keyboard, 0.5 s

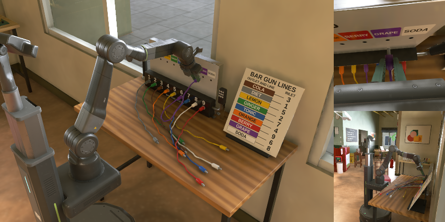R 153 850 1572, 35 87 35, 72 0 -70, 16. Base. Camera 1061, 0 56 83, 100 0 0

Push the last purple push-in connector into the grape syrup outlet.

> d12 w12 x16
